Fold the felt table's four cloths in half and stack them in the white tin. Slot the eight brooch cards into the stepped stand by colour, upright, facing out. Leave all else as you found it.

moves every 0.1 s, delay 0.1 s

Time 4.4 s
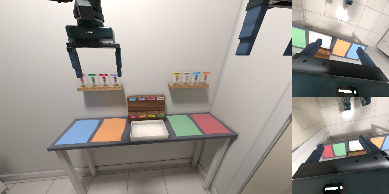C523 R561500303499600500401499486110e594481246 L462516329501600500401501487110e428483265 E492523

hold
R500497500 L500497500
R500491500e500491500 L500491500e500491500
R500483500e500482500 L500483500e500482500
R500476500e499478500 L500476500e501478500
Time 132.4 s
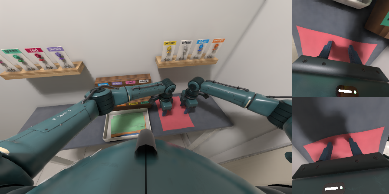C548 R560635342499600499515499401051e608563286 L524634337500600500485500599051e458567305 E500548

R500502499 L500503496
R500503499 L500504496
R500504499 L500503498
R500504500 L500503500
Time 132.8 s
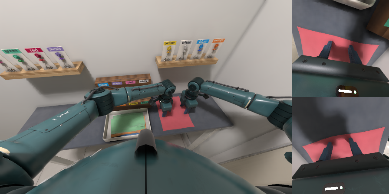C548 R560636342500600499515499401051e608563286 L524635336500600500485500599051e457568305 E500548

R500504500499500500497 L500504501
L500504500
L500503500
L500504500500500500497
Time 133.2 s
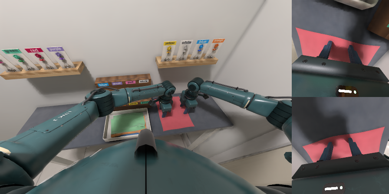C548 R561636343500600499515499401048e607563286 L524637336500600500485500599051e458568304 E500548

hold
hold
L500503501
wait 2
R500504499500499500495 L500503501500500500496
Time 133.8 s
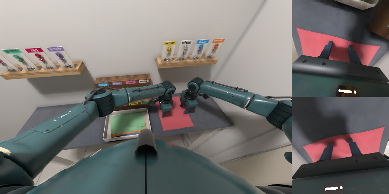C548 R561636343500600499515499401049e607563287 L524637336500600500485500599048e458568304 E500548

hold
R501504499499500500494 L500503501500500500490
hold
L500504501500500500503
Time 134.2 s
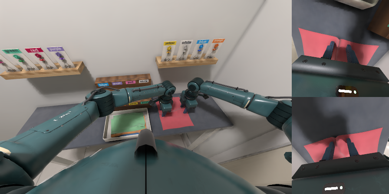C548 R561636342500600499515499401039e608563286 L524637336500600499485501599038e458568304 E500548

hold
R500504499500500500496 L500503500500500500496
hold
hold
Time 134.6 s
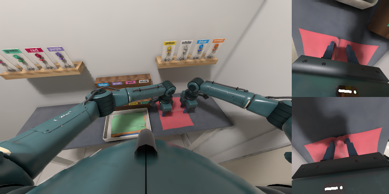C548 R560636342500600500515500401035e608563286 L525637336500600499485500599035e458568304 E500548

hold
R501504500499500501495 L499504501500499500494
hold
L499503501500500500500
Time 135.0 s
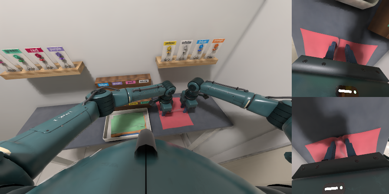C548 R561636343499600499515499401030e608563286 L525637336500600500485500599030e458568304 E500548

hold
R501504499500500500495 L499504501500500500496
hold
hold
hold
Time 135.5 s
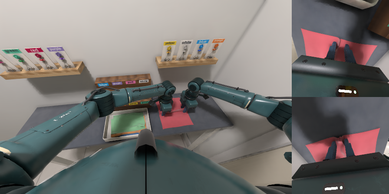C548 R561636342499600500515500401025e608563286 L525637336500600500485500599026e458568304 E500548

R500504500499500500496 L499503500500500500495
hold
hold
L500504500
R500503499500500500495 L500504501500500500495
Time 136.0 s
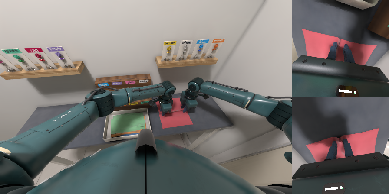C548 R560636342499600499515499401021e608563286 L524637336500600500485500599021e458568304 E500548

hold
R501504500
L499503500
R500504499499500500495 L499503500500500500495
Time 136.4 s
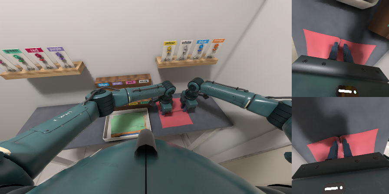C548 R561636343499600500515500401017e608563286 L525637336500600500485500599017e458568304 E500548

L499504501
hold
hold
R501504499500500500497 L499503501500500501496
R501504499500500500497
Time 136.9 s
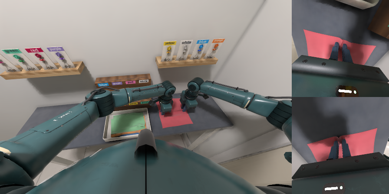C548 R560636343499600499515499401012e608563287 L525637336500600500485500599013e458568304 E500548

R501505499 L499504502
hold
R501504499499500500497 L499504502500499500497
hold
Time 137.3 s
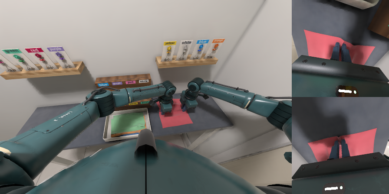C548 R560636343499600500515500401009e608563286 L525637336499600500485500599008e459568304 E500548

R501504500499500500503 L499503502500500500504
hold
R501504500499500500495 L499504501500500500495
hold
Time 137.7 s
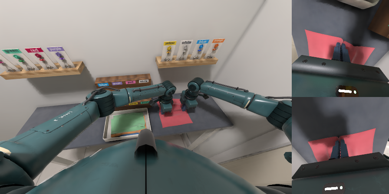C548 R560636342499600499515499401004e608563286 L525637336500600499485501599004e459568304 E500548

R501504499500500499500
hold
L499503501
hold
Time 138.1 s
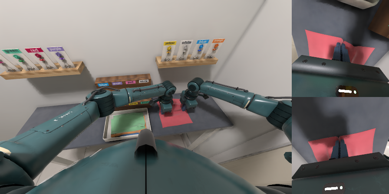C548 R560636343500600500515500401003e608563286 L525637336500600499485501599002e459568304 E500548

hold
L499504501
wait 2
L499502501500500500510
L499500502500500500514
L499498503
L499497504500500500515
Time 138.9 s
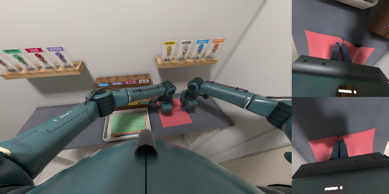C548 R560636342500600500515500401003e608563286 L525637336500600499485500599013e458568304 E500548

L499497506
L499498506
L500500504
L500502502
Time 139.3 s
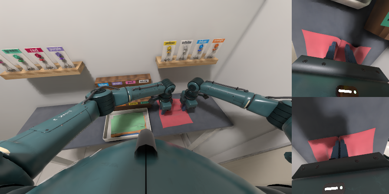C548 R560636342500600500515500401003e608563286 L524635338500600499485501599028e459567305 E500548

hold
hold
hold
L500501500
L500503500
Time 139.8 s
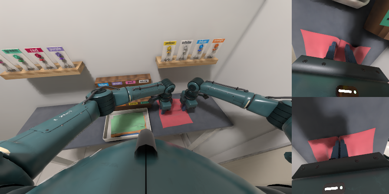C548 R560636342500600500515500401003e608563286 L524636339500600500485500599028e459568304 E500548

L500504500499500500500
L501503500
L501503500
L501504500
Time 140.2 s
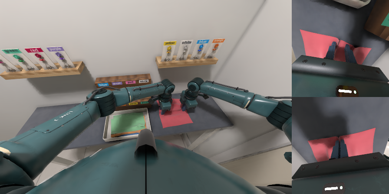C548 R560636342500600500515500401003e608563286 L524637339500600499485501599028e459568304 E500548

hold
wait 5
L501503500500500499492
L501503499
L500503499499500500490
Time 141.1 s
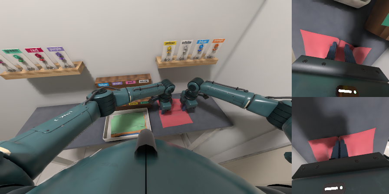C548 R560636342500600500515500401003e608563286 L524637339500600499485501599021e459568304 E500548

L500504498499500500497
L500504498500500500497
L500503498
L500503498499500500491
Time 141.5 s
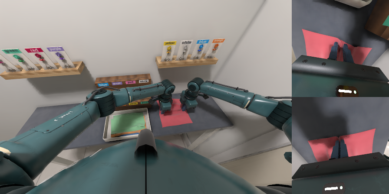C548 R560636342500600500515500401003e608563286 L524637338500600500485500599013e459568304 E500548

L500504498
L500504498499500500497
hold
L500504498
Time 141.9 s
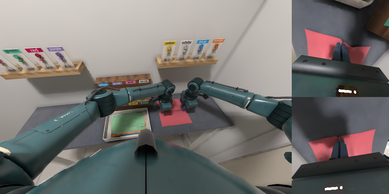C548 R560636342500600500515500401003e608563286 L524637338500600499485501599003e459568304 E500548

L500504497
hold
L500504498499500500490
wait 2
R501501499 L500500498
R501496499 L500495498
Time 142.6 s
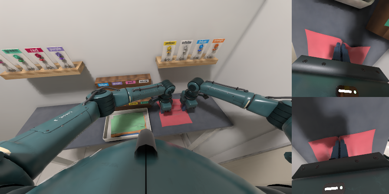C548 R560636342500600500515500401003e608563286 L524637338500600499485501599003e459568304 E500548

R501489500 L500488499500500500500
R500481500 L500481499
R500477500500501500500 L500477500
R500476501 L499475500
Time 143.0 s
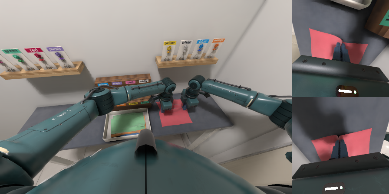C548 R560631342500600499515499401003e609561286 L524632337500600499485501599003e457567305 E500548

R500476500 L499474500
R500474500 L500475499501501500500
R500474500 L500474499
R499475499500501500500 L499474499
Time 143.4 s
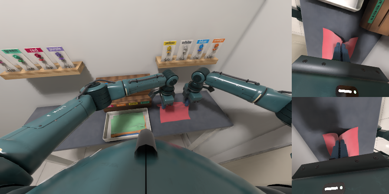C548 R560620342500600499514499401003e610557286 L524620337500600500486500599003e455562307 E500548

R499475498 L498475499
R499474498 L497475497
R498475498 L497474497e496485505
R497475498 L497475497
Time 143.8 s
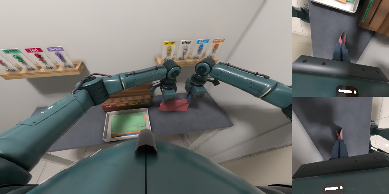C548 R560609341500600499514499401003e611553286 L524609336500600500486500599003e454557309 E500548

R494476496e500489503 L493476496
R490478496e498488505 L489478496
R483484497e493495508 L483484496
R478491497e489499511 L478490497
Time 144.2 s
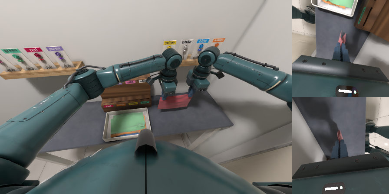C548 R557598340500600500513500401003e611548288 L521598335500600500486500599003e450552311 E500548

R475496497 L475496497
R474498497 L474499497
R474500497 L474500497
R474501497 L474500497
